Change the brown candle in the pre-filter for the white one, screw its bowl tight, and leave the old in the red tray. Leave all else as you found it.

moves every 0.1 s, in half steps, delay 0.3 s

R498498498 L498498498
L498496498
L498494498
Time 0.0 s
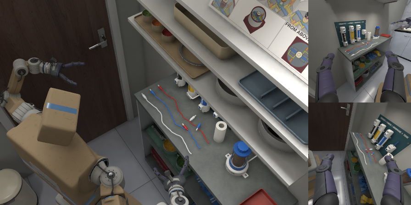C553 R506825409490537592593470522126t500426646i500574647e460815318 L388825544598515486486498401126t500575646i500426647e291851524

Re500494500 L498490498e500494500
L498488498e502490500
Re498488498 L498484498e500486498
Re498488498 L500482500e500484500
Re498484498 L500478500e500480500
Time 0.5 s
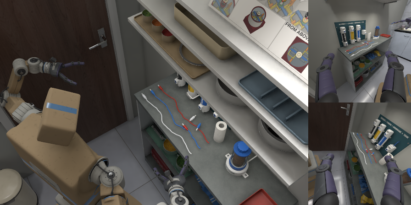C553 R506825409490537592593470522126t500426646i500574647e460815318 L387824544598515486486498401126t500575646i500426647e291850524

R498500500e498482498 L498476498e500478500
Re498478498 L498472498e498474498
Re498476498 L498470498e498472498
Re498474498 L498466500e500468498
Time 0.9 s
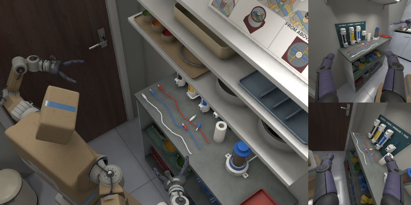C553 R506825409490537592593470522126t500426646i500574647e460812317 L388820544598515486486498401126t500575646i500426647e291847524

Re498472498 L498464498e500466498
Re500468498 L498462498e500464498
R500500498e500466498 L498462498e500462500
Re500466498 L498458500e500460500
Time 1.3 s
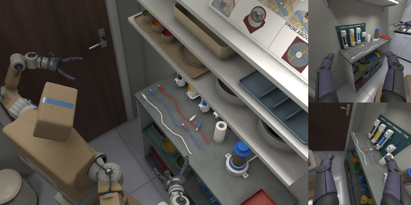C553 R506825409490537592593470522126t500426646i500574647e459808317 L388814544598515486486498401126t500575646i500426647e291841524

Re502466498 L500454498e500456500
Re502464500 L500454498e500456498
R498498498e504462500 L498452498e500456498
Re504460500 L498450500e500454500
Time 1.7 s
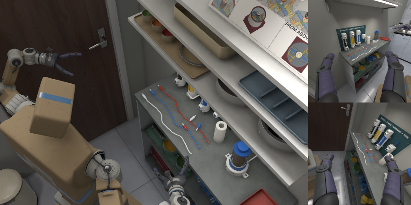C553 R506826409490537592593470522126t500426646i500574647e459801317 L387806544598515486486498401126t500575646i500426647e291833524

Re506462500 L498450498e500454500
Re506462500 L498450498e500452500
Re508462502 L498450498e500452500
Re510460502 L498448500e500450500
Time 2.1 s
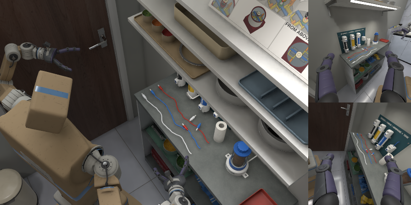C553 R506826409490537592593470522126t500426646i500574647e460794317 L388797544598515486486498401126t500575646i500426647e291824524

Re510462502 L500448500e500452500
Re510462502 L500448498e500452500
Re512462502 L498448498e498452500
Re512466504 L498450498e498454500
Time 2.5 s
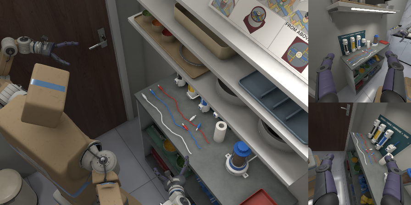C553 R506826409490537592593470522126t500426646i500574647e462786317 L387787544598515486486498401126t500575646i500426647e291814524

Re512468504 L498452500e500454502
Re512468504 L498452498e500456500
Re512468504 L498456498e500458500
Re512470504 L498456498e500458500
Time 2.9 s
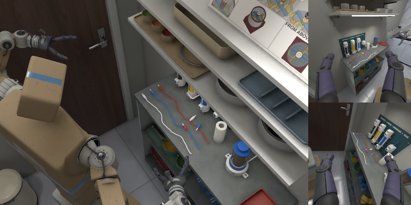C553 R506826409490537592593470522126t500426646i500574647e464779317 L388777544598515486486498401126t500575646i500426647e291804524

Re512470506 L498456500e500458500
Re514472506 L498458498e500460498
Re514470506 L498458498e500460498
Re514472506 L498462498e500462498
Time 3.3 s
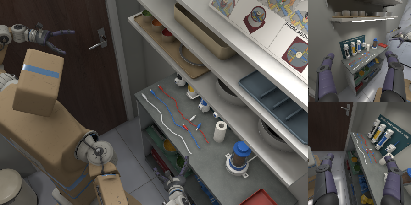C553 R506826409490537592593470522126t500426646i500574647e467772318 L388768544598515486486498401126t500575646i500426647e291795524

Re512474506 L498464500e500464498
R498496498e512476506 L498466500e500466496
Re510480506 L498468498e500470498
Re508484506 L498470498e500474498
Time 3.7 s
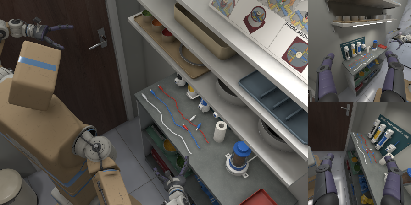C553 R506826409490537592593470522126t500426646i500574647e469767320 L388760544598515486486498401126t500575646i500426647e291786524

Re508488504 L498476498e500478500
Re506488504 L498476498e500480500
Re506490504 L498480498e500484500
L498482498e500486500
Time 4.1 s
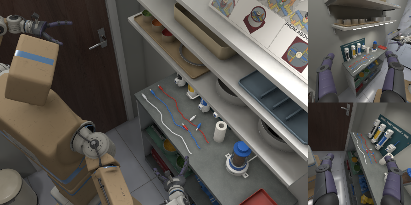C553 R506826409490537592593470522126t500426646i500574647e472763321 L388754544598515486486498401126t500575646i500426647e291780523

R498496500 L498488498e500490500
L498490498
hold
hold
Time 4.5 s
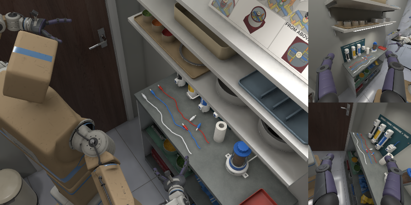C553 R506826409490537592593470522126t500426646i500574647e473761322 L388751544598515486486498401126t500575646i500426647e291776524

R498496498
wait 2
R516508494490500492500t500508500i500492500 L502506502502498500500
R536524491476500483500t500512500i500488500 L508514506502496500500
R560540496465498471500t500511500i500489500 L514526510502492500500
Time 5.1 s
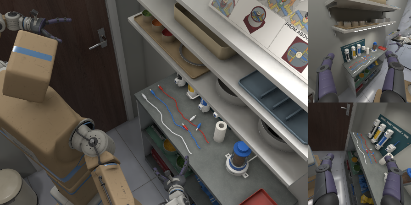C553 R506825409490537592593470522126t500426646i500574647e473760322 L388750544598515486486498401126t500575646i500426647e291776524

R576550504459496463500t500509499i500490499 L520534513504490500500
R568546514465498465500t500506500i500489500 L520536511504490500500
R553536522473500471500t500505500i500489500 L516532508504490502500
R543530521479500473500t500506500i500488500e555478538 L512530506502490502500
